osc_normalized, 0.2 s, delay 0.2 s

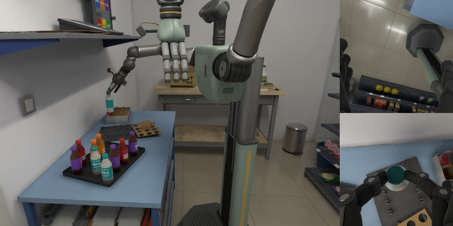R 653 -391 306, 62 -17 -76, -26 -97 0, 20, tips 0 -21 144, 23 78 145, 0 17 146, -23 77 145. L 386 456 541, 0 0 -100, 0 -100 0, 126, tips 0 76 145, 23 -74 147, 0 -74 147, -23 -74 147. Base. Camera 504 1093 636, -16 -93 -32, -98 18 -1

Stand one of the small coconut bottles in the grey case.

[0.006, -0.354, -0.001, 0.008, 0.005, -0.132, 0.91, 0.000, 0.000, 0.000, 0.000, 0.000, 0.000, 0.000, 0.000, 0.000, 0.000, 0.000, 0.000, 0.000, 0.000, 0.000, 0.000, 0.000, 0.000, -1.00, 0.000, 0.000, 0.000, 0.000, 0.000, 0.000, 0.000, 0.000, 0.000, 0.000, 0.000, 0.000, 0.000, 0.000, 0.000]
